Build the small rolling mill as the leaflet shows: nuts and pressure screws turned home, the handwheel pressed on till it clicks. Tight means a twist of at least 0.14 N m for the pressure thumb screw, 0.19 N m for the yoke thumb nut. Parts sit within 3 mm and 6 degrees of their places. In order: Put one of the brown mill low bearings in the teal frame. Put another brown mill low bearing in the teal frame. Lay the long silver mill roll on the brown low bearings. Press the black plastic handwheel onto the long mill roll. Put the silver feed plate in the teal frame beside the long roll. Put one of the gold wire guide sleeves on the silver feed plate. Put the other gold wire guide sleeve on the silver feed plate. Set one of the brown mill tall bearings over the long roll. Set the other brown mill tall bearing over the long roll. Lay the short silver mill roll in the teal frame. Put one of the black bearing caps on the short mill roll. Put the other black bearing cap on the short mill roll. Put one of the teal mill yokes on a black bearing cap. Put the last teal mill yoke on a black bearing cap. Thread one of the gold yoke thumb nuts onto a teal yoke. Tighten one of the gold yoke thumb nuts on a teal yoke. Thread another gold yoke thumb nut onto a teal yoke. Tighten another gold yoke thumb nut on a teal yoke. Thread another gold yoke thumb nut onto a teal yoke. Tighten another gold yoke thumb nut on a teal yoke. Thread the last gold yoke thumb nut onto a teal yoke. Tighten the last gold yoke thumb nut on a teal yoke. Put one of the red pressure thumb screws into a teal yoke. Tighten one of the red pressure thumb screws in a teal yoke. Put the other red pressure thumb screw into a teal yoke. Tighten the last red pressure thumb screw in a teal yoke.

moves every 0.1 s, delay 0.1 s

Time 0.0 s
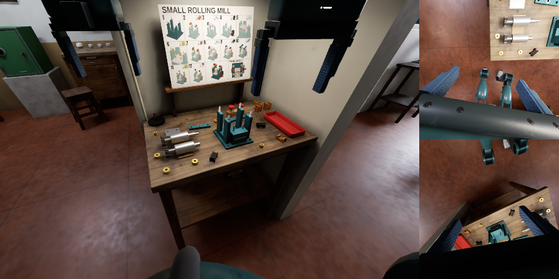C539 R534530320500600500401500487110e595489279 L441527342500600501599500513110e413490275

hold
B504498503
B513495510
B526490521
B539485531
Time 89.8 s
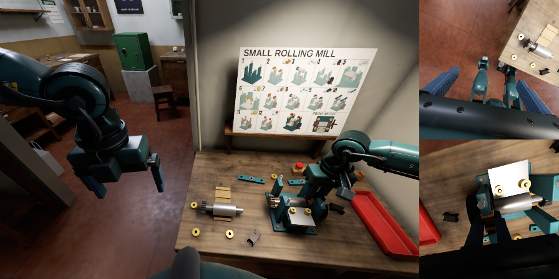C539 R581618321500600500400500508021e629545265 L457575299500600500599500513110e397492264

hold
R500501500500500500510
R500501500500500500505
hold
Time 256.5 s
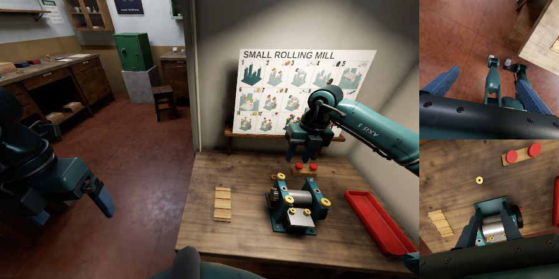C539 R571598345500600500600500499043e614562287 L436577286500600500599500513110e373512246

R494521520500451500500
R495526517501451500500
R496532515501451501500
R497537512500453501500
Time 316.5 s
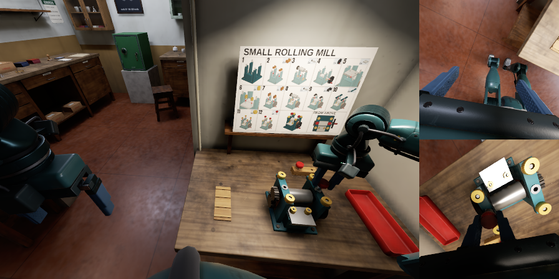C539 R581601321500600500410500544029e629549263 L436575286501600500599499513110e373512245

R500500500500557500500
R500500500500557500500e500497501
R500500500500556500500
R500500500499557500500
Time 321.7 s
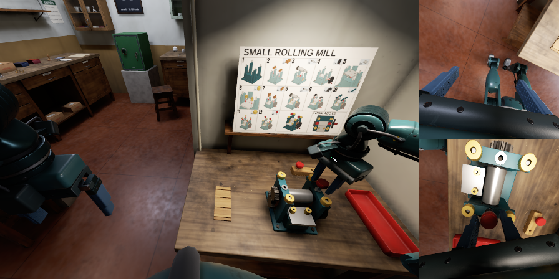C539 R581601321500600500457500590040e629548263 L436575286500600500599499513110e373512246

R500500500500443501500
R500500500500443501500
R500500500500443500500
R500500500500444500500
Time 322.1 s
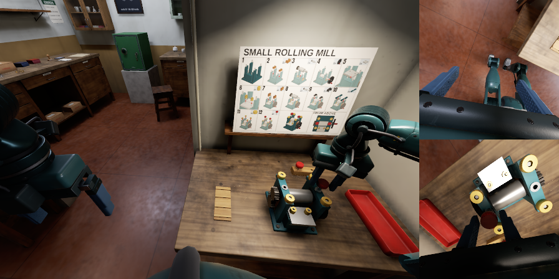C539 R581601321500600500404500529040e629548263 L436575286501600500599499513110e373512246

R500500500500444500461
R500500501500458500500
R500500500500480500500
hold
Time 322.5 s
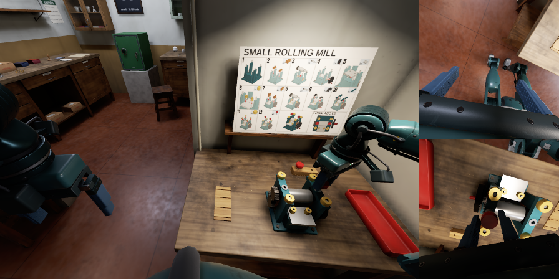C539 R581601321500600500410500457031e629549264 L436575286501600500599499513110e373512246

hold
R500500500500514500500
R500500500500536500500
R500500500500552500500
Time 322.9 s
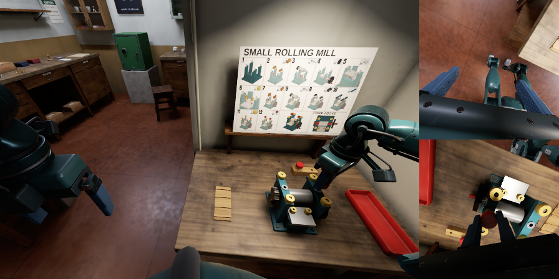C539 R581601321500600500409500459029e629549263 L436575286501600500599499513110e373512246

R500500500500556500500
R500500500500556500500
R500501500500557499500
R500501500500557499500
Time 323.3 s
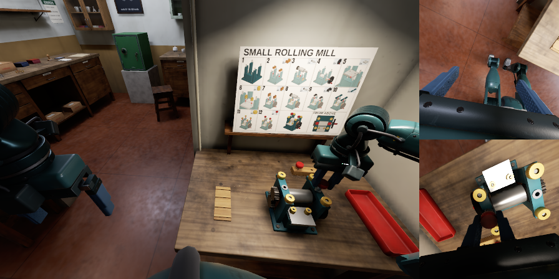C539 R581601321500600500406500534029e629549263 L436575286500600500599499513110e373512246

R500501500500557500500
R500501500500556500500
R500501500499557500500e500497502
R499501500499557500500
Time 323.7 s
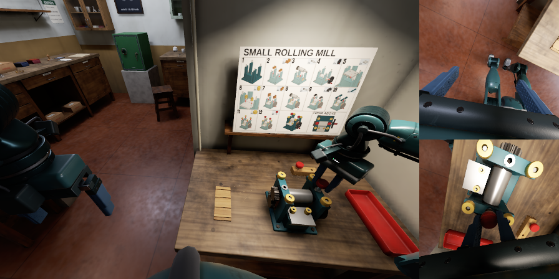C539 R581601321500600500461500592029e629549263 L436575286501600500599499513110e373512246

R499501500500556500500
R499501500499557500500
R500501501499557500500
R500501501500557500500
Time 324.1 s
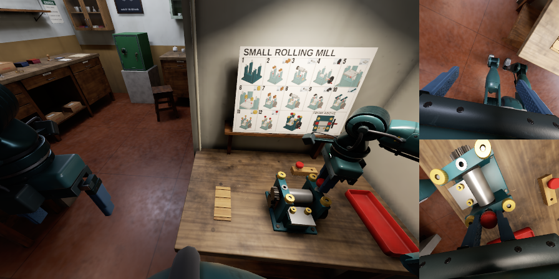C539 R581601321500600500541500591029e629548263 L436575286500600500599499513110e373512246

R500501501500556500500
R500501501499556500500
R500501501500557500500
R500501501500557500500
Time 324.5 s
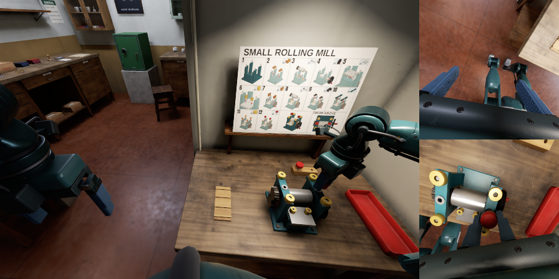C539 R581601321500600500595500531029e629548263 L436575286501600500599499513110e373512246

R500501501500557500500
R500501501500557499500
R500501501500557500500
R500501501500557500500
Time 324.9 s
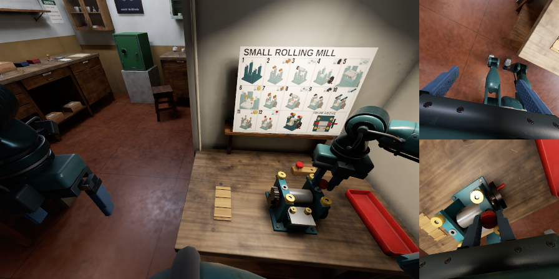C539 R581601321500600500588500452029e629549263 L436575286501600500599499513110e373512246

R501501501499557499500
R501501501499557500500
R501501501500556500500
R501501501499556499500
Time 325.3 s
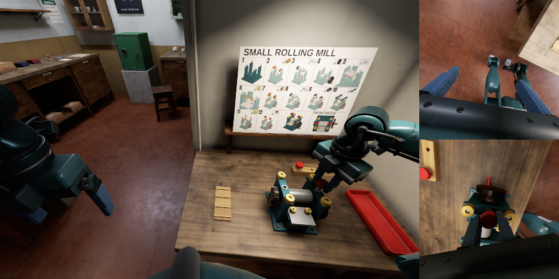C539 R581601321500600500524500403029e629549263 L436575286501600500599499513110e373512246

R501501501499557500500
R501501500500543500500
R501501500500521500500
hold
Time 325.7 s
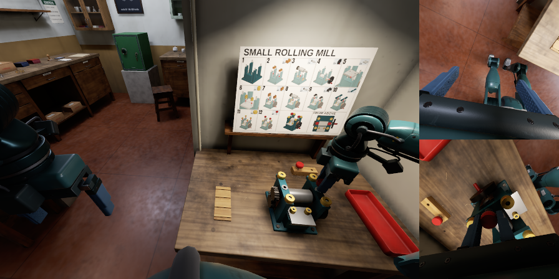C539 R581601321500600500452500412029e629549263 L436575286501600500599499513110e373512246

hold
R501501500500499500511
hold
R500500500500500500500
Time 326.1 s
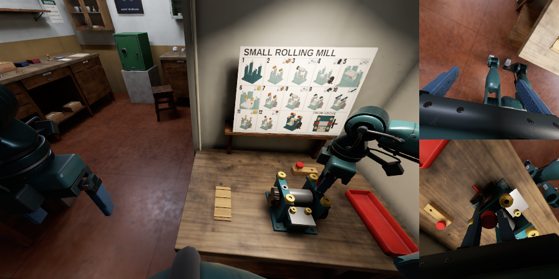C539 R581602321500600500448500415034e629549263 L436575286501600500599499513110e373512246

hold
hold
R500500500500486500500e500497501
R500500500500464500500
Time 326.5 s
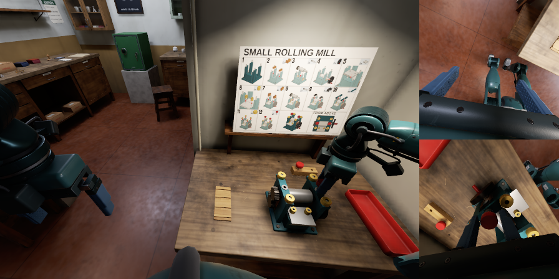C539 R581602321500600500448500415040e629549263 L436575286501600500599499513110e373512246

R500500501500450500500
R500500500500446500500
R500500500500445500500
R500500500500445500500
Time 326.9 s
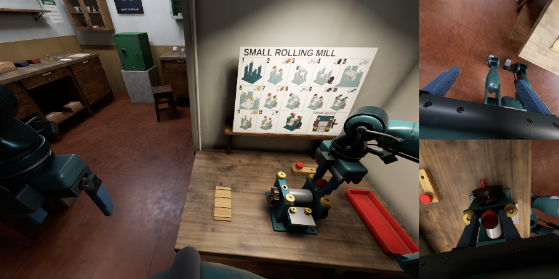C539 R581602321500600500507500400040e629549263 L436575286500600500599499513110e373512246

R500500500500445500500
R500500500500445500500
R500500500500446500500
R500500500500445501500
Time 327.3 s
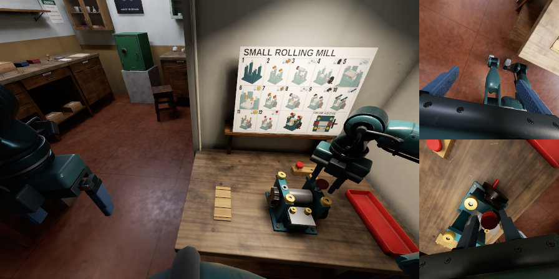C539 R581602321500600500576499435040e629549263 L436575286501600500599499513110e373512246

R500500500500445501500
R500500500500445500500
R500500500500445500500
R500500500500445500461
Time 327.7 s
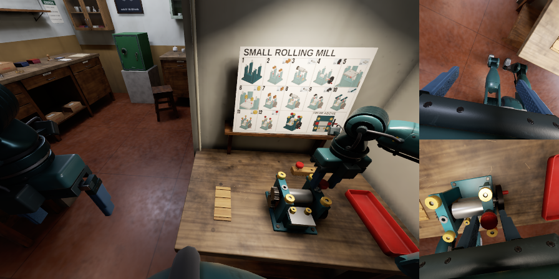C539 R581602321500600500600500510040e629549263 L436575286500600500599499513110e373512246

R500500500500459500500
R500500500500481500500
R501500500500495500500
hold
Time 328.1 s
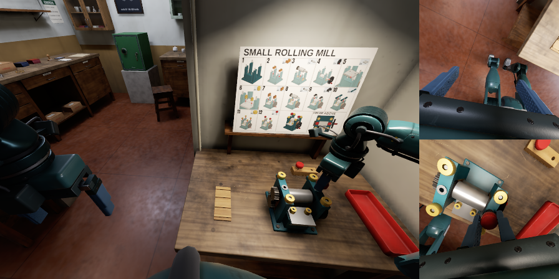C539 R581602321500600500579500562029e629549264 L436575286501600500599499513110e373512246

R501500500500514500500
R501500500500534500500
R500500500500548500500e501496500
R500500500500553500500
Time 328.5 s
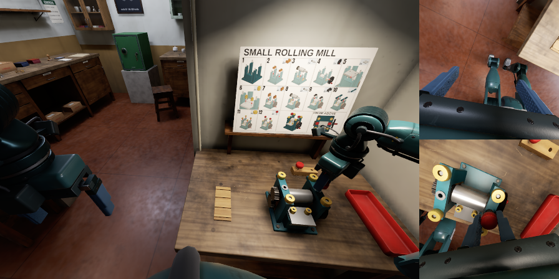C539 R581602321500600500590500544029e629549263 L436575286501600500599499513110e373512246

R500500500500553500500
R500500500500552500500
R500500500500552500500
R500500500500553499500
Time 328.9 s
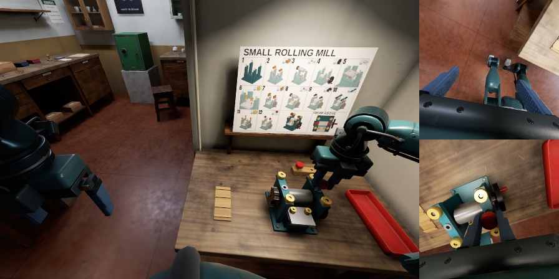C539 R581602321500600500595500470029e629548263 L436575286500600500599499513110e373512246

R500500500500543499500
R500500500500528500500
R500500500500517500500
R500500500500513500500
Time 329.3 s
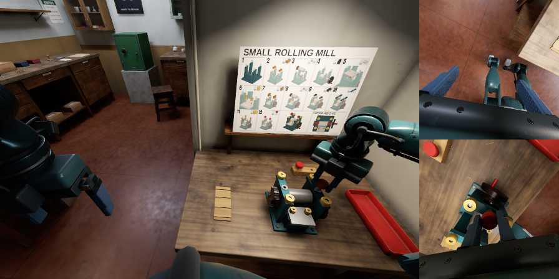C539 R581602321500600500561500421029e629548263 L436575286500600500599499513110e373512246

R500500500500513500500
R499500500500513500500
R499500500500513500500
R499500500500513500500
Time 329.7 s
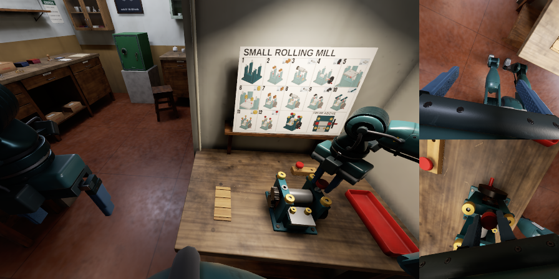C539 R581602321500600500545500411029e629548263 L436575286500600500599499513110e373512246

R500500500500513500500
R500500500500514500500
R499500500500514500500
R499500500500514500500
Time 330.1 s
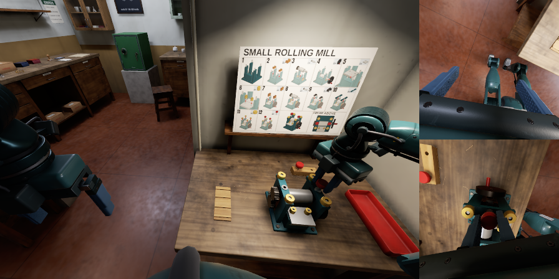C539 R581602321500600500527500404029e629548263 L436575286500600500599499513110e373512246

R499500500499511500500
R499500500499508500500
R499500500500506500500
R500500500500498500500
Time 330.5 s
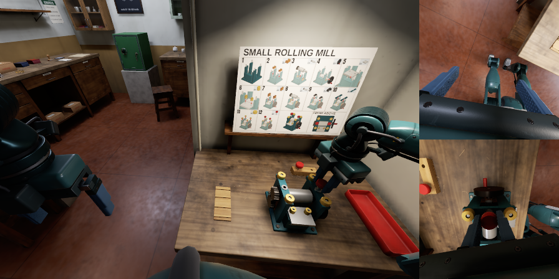C539 R581602321500600500512500401029e629549263 L436575286500600500599500513110e373512246

hold
hold
hold
hold
R500500500500499500511
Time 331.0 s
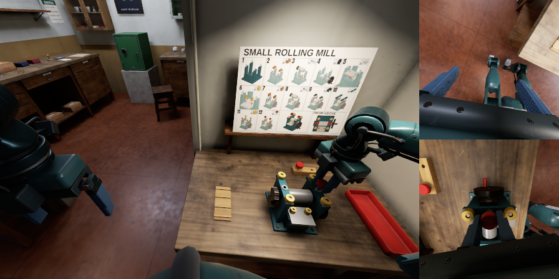C539 R581602321500600500513500401029e629549263 L436575286501600500599499513110e373512246

hold
hold
hold
R500496500
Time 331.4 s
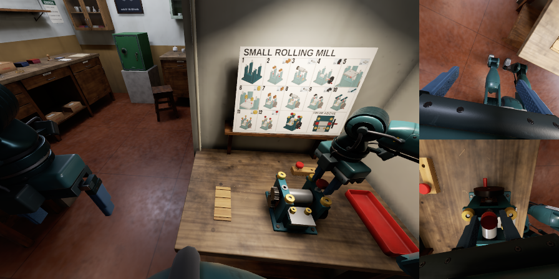C539 R581602321500600500513500401040e629549263 L436575286501600500599499513110e373512246

R500485500
R501476503500495500506
R503476512500478501500
R505484521499462502500
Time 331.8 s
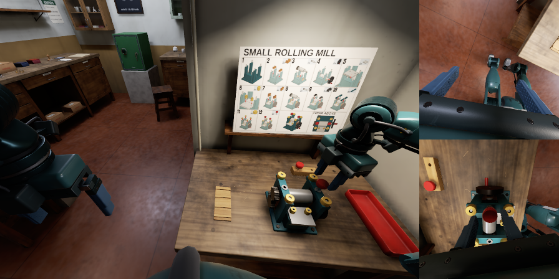C539 R581595322500600500519500402046e629548264 L436575286501600500599499513110e373512246

R507493524499454502500
R507500523498452502500
R507502521498451502500
R506503520499451501500
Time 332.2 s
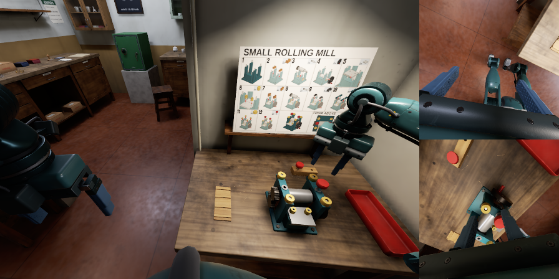C539 R584592332498600496576499435046e626551271 L436575286500600500599500513110e373512246

R506504518499451501500
R506505517498451501500
R506505517498451500500
R506505517498451499500
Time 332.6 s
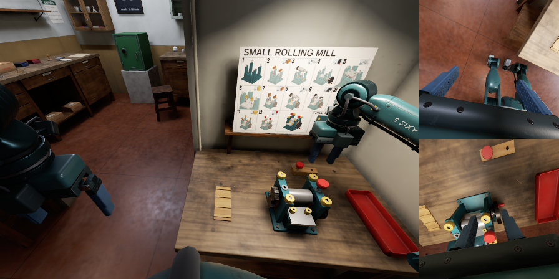C539 R587594339500600492600500499046e622554278 L436575286500600500599499513110e373512246

R506505517498450499500
R506505516498451499500e492498513
R506507516498451498500
R506507516499451498500
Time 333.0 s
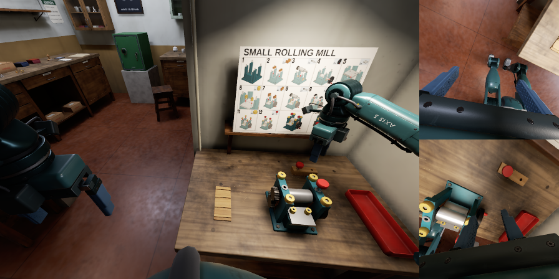C539 R589596346508599491576500565046e618555284 L436575286500600500599499513110e373512246

R506508516499450498500
R506510516499451498500
R506511517500451497500
R505513516501452497500
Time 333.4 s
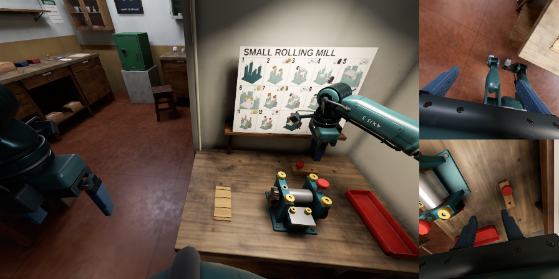C539 R592600353515599498514500599046e616555287 L436575286500600500599499513110e373512246

R504514515501451498500
R504517514501451498500
R503519513501452498500
R502521511502453498500
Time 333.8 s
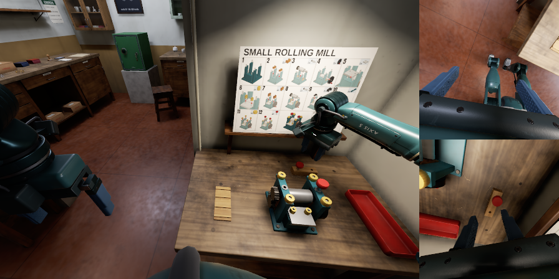C539 R593606359516598510447500585046e616556286 L436575286501600500599499513110e373512246

R500521508502457498500
R500520505502465499500
R499517503502475499500
R500512501501484499500
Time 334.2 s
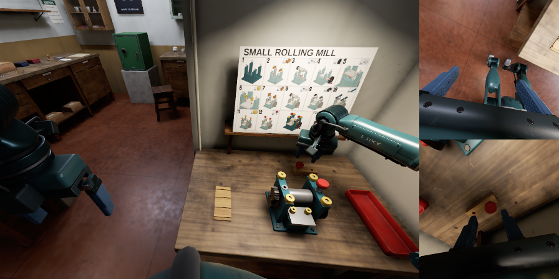C539 R594615362509598520409500542046e618557283 L436575286501600500599499513110e373512246

R499506500500492500500
hold
hold
R501510504
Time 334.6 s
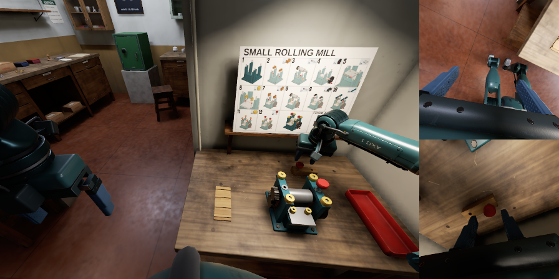C539 R593617363507597521405500533046e619558282 L436575286501600500599499513110e373512246

R503520507
R503524508
R502521507
R501515505
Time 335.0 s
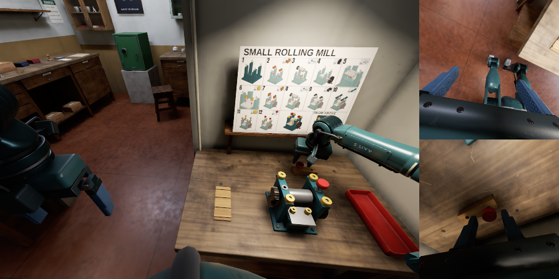C539 R594625365507598521406500533046e617561284 L436575286500600500599499513110e373512245

R501510503
R501506502
R500504501
hold
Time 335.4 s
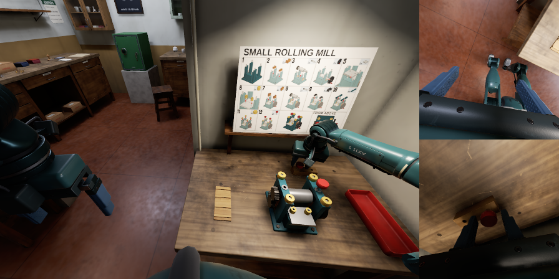C539 R594629367507597521406500533046e615563285 L436575286500600500599499513110e373512246

hold
R500500500501500500460
R500500500501500500460
R500500500500500500460
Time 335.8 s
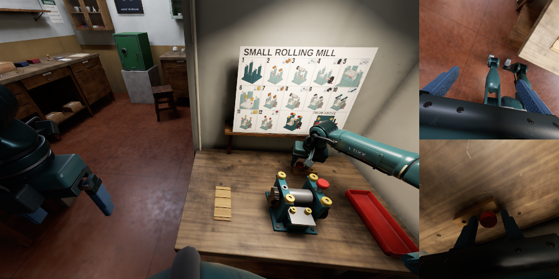C539 R594629367507597522405500533041e615563285 L436575286501600500599499513110e373512246

R500499500500500500463
hold
hold
R500498500
R500489500
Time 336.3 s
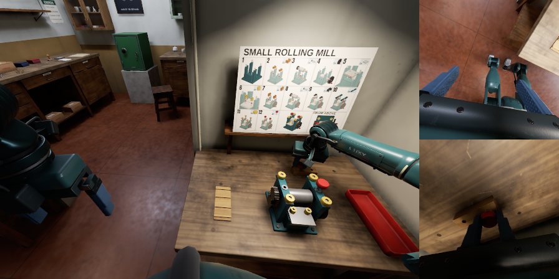C539 R594629367507597522406500533029e616563285 L436575286500600500599499513110e373512246

R500475500
R499459499500498500500
R497448497499496500500
R491445491499491500500
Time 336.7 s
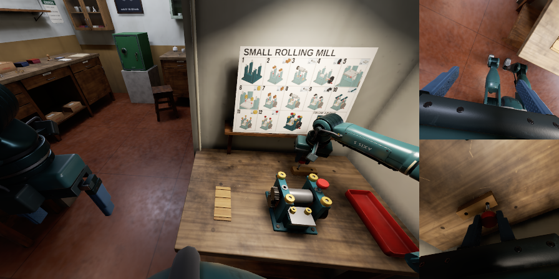C539 R594620366507597522405500532029e617559284 L436575286500600500599499513110e373512246

R485450483500486500500
R477460475500483500500
R472469469500481500500
R468478466499480500500
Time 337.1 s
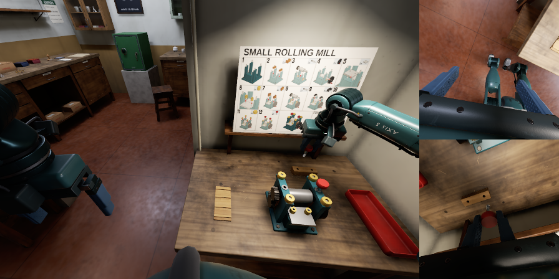C539 R588599360503597523401500514029e621553281 L436575286500600500599499513110e373512246

R467485464499480500500
R466490462499480500500
R465493461500481500500
R463495459500481500500
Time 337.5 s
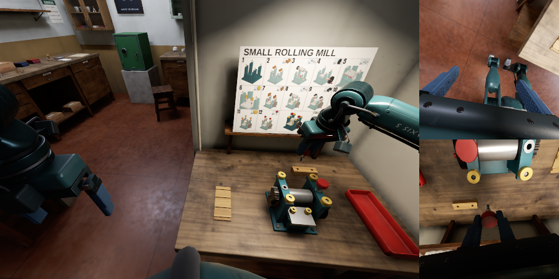C539 R575591345497597523401501486029e624550276 L436575286501600500599499513110e373512246

R462497458499482501500
R466502462499485501500e501497498
R472507469499489500500
R483512481499494500500
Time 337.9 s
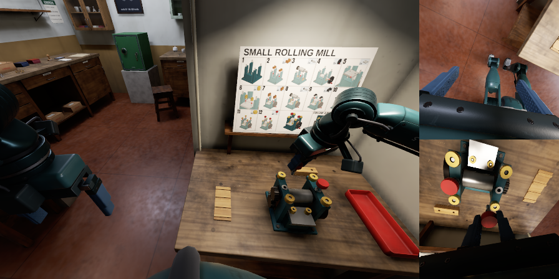C539 R560590328492597522408501462029e625549273 L436575286500600500599499513110e373512246

R492515492499497501500
R498511498
hold
hold
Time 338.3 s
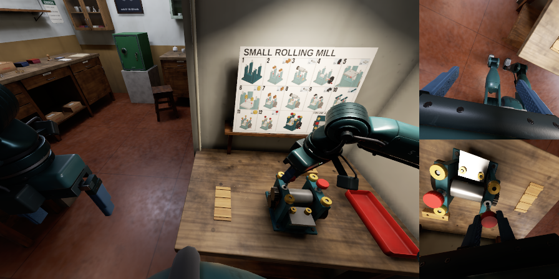C539 R556595323490597520410500456029e625550273 L436575286500600500599500513110e373512246

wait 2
R500501501
R500503501
R500505500
R500505500
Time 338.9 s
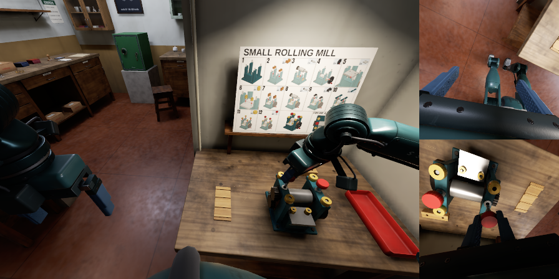C539 R556595323490597520410500456029e625550273 L436575286501600500599499513110e373512246

R500506500
R500506500
R500506500
R501506500
